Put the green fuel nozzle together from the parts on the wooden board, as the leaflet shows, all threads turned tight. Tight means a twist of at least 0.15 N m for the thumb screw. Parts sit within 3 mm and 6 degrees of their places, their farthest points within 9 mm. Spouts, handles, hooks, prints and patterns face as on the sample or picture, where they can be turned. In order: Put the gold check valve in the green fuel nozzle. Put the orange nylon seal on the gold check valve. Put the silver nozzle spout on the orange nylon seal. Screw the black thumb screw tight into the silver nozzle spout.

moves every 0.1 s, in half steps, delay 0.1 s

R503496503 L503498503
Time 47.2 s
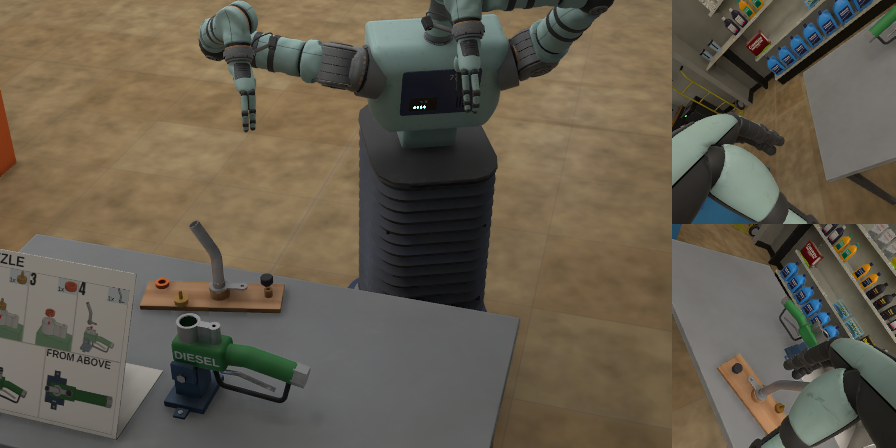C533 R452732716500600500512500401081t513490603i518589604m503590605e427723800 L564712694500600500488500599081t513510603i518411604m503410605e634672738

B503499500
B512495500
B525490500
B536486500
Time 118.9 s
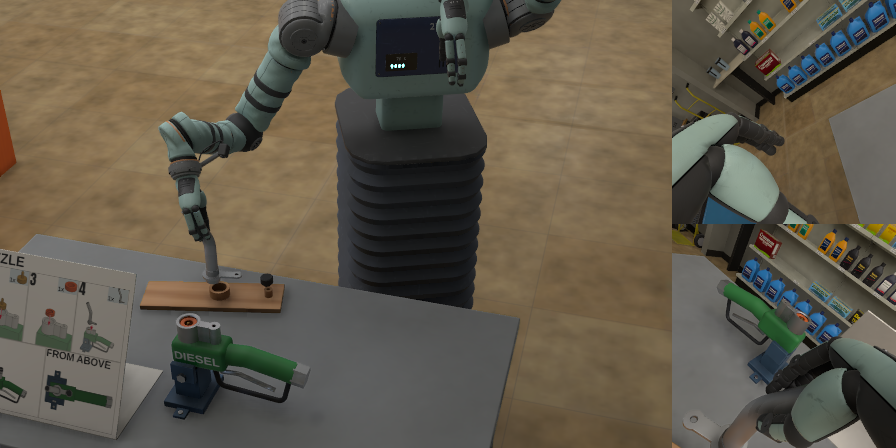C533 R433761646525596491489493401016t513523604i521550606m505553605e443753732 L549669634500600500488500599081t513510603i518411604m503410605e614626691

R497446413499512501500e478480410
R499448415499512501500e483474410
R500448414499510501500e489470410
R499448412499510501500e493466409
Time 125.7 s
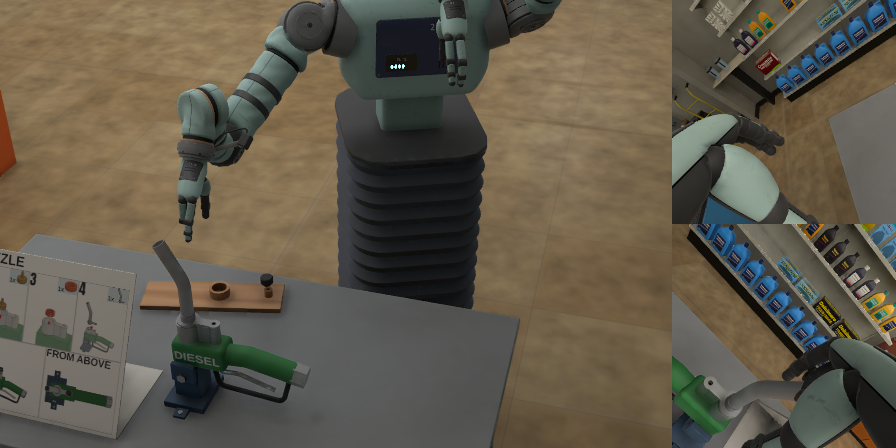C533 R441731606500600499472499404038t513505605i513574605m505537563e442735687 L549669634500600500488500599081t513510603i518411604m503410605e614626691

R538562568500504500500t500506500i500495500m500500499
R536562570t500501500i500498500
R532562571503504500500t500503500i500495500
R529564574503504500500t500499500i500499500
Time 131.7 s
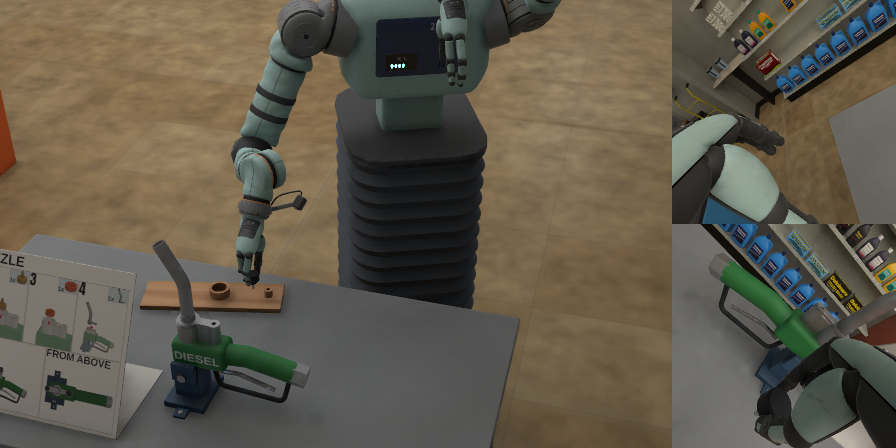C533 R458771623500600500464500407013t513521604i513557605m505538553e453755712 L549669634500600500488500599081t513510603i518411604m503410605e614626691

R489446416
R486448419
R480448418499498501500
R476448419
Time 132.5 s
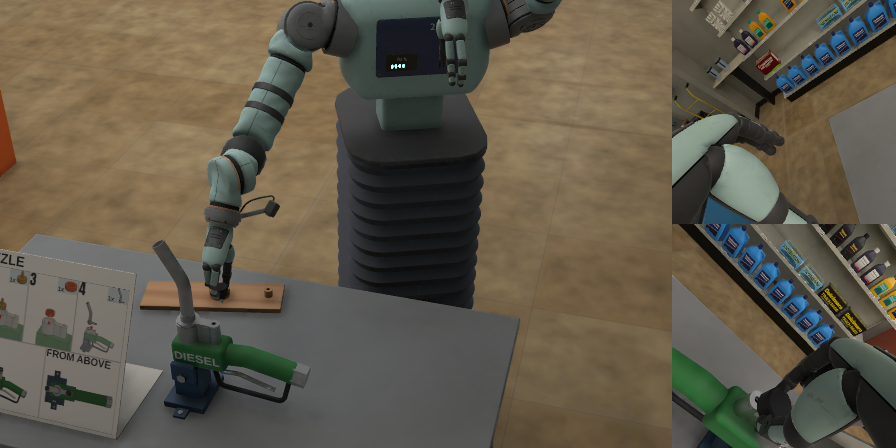C533 R447755589500600501465501406013t513521604i513557605m505538553e452736680 L549669634500600500488500599081t513510603i518411604m503410605e614626691

R492508488
R499500499
hold
hold
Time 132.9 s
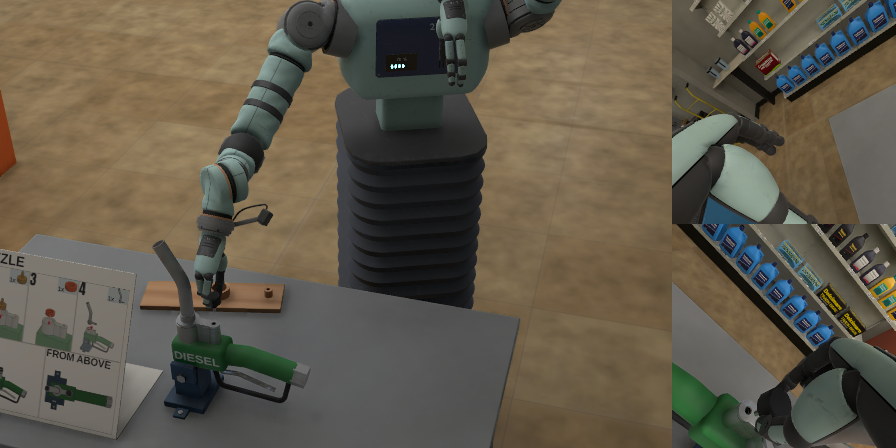C533 R445756587499600500465500406013t513521604i513557605m505538553e451735680 L549669634500600500488500599081t513510603i518411604m503410605e614625691

R500506497
R499516490
R499518493
R500518497
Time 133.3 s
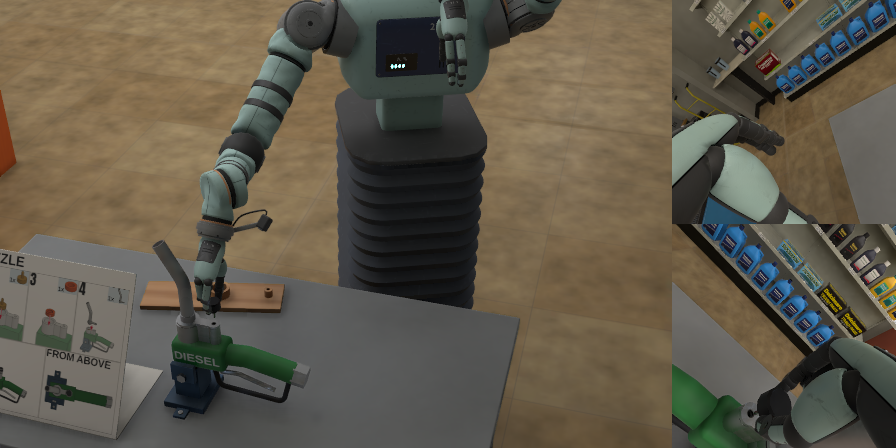C533 R445760586499600500465500406013t513521604i513557605m505538553e452735679 L549669634500600500488500599081t513510603i518411604m503410605e614626691

R501514501
R503510503
R503508503
R503506503
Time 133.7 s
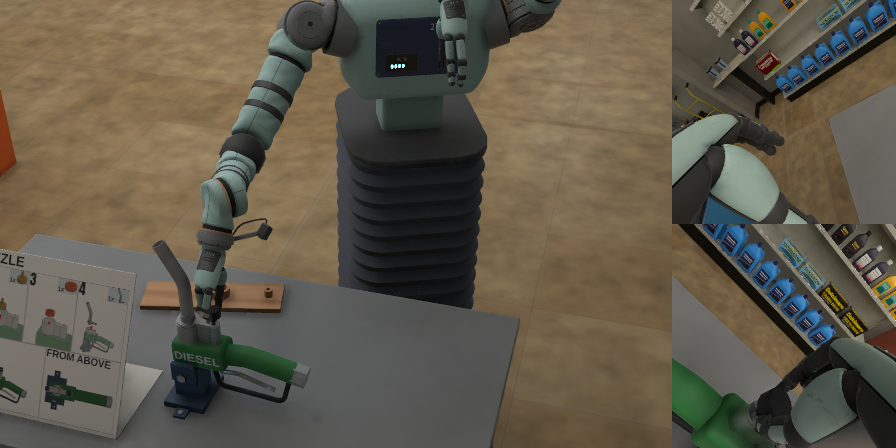C533 R445763585499600500465500406013t513521604i513557605m505538553e452736680 L549669634500600500488500599081t513510603i518411604m503410605e614626691

R501502501
hold
hold
R503498503t500506499i501493499
R503496506t500502500i500498500
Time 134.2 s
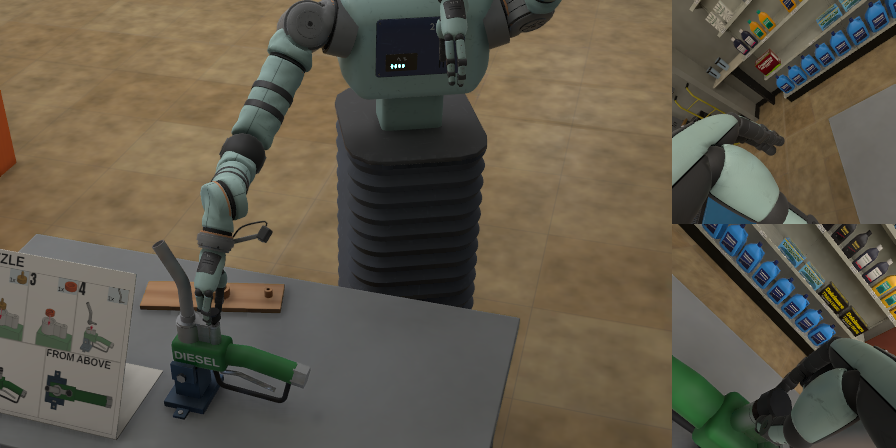C533 R445764585499600500465500406013t513521604i512557606m505538553e452736680 L549669634500600500488500599081t513510603i518411604m503410605e614626691

R504496510t500499500i500501500
R505496512t500498500
R505496512t500497500i500500499
R505496514t500496500i500500499
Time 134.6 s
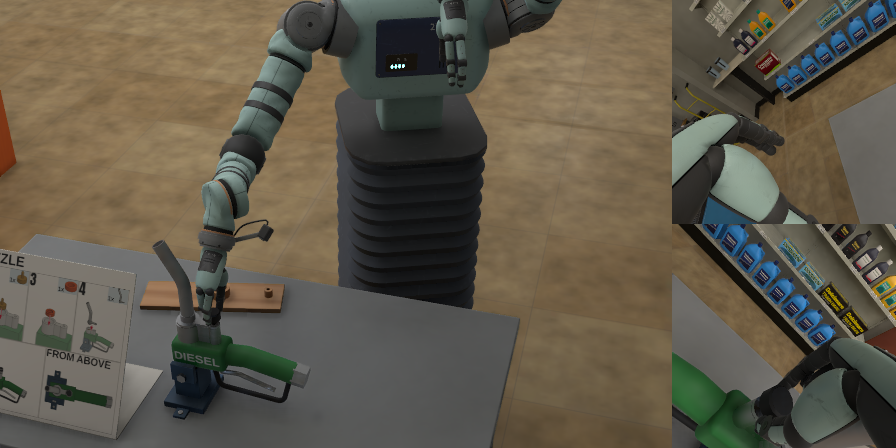C533 R445764587499600500465500406018t512520604i512562606m505538553e452737681 L549669634500600500488500599081t513510603i518411604m503410605e614626691

R506494516t500494500i501502499m500500501
R505494514t500494500i501502499m500499505
R504494510m500498506
Ri501496500m500499506
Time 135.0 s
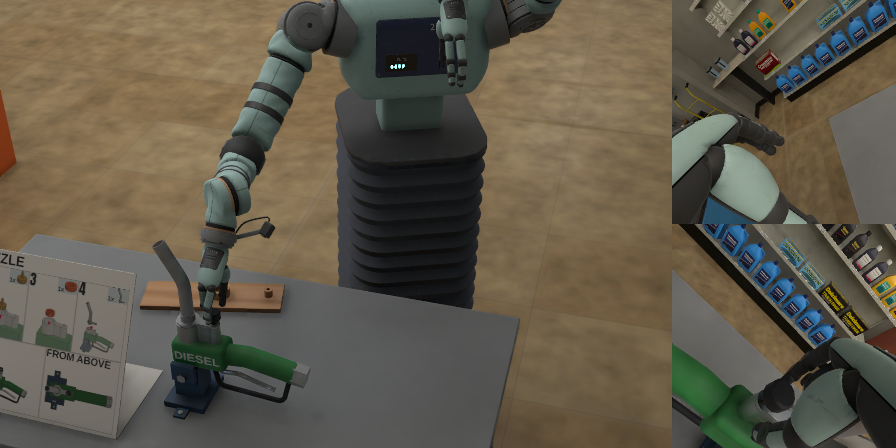C533 R446764589499600500465500406027t512514604i512570605m505537557e452738683 L549669634500600500488500599081t513510603i518411604m503410605e614625692

R503496506i501494500m500500505
Ri501493500
Ri500492500
R495494510i500491500m500500501
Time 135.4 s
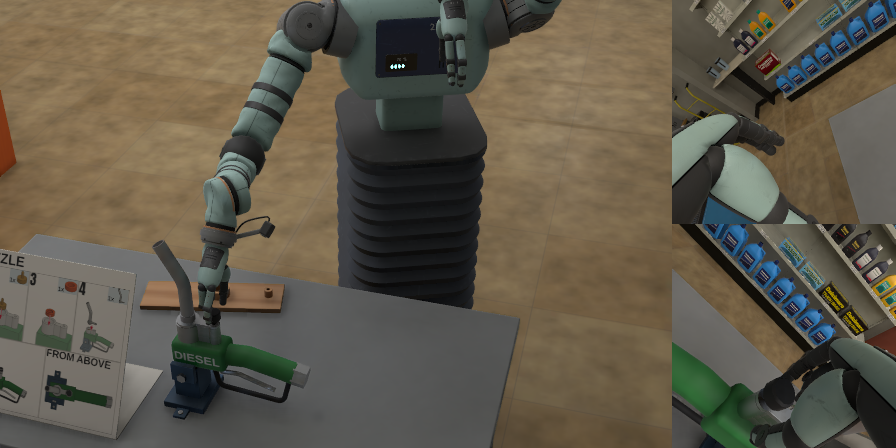C533 R446764589499600500465500406028t512513604i513571605m505537562e452738683 L549669634500600500488500599081t513510603i518411604m503410605e614625692

R488494516i500490500
R489496521i500489499
R495496524i501488499e485504516
R502496526i502487499e488506516
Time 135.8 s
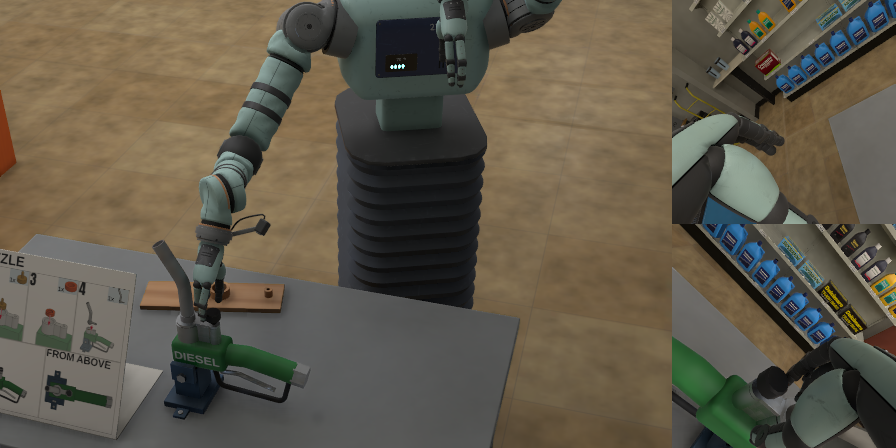C533 R443764591499600500465500406027t512513604i511569605m505536562e450739684 L549669634500600500488500599081t513510603i518411604m503410605e614625692

R510494523
R519496518
R522496512
R524498505i501500500
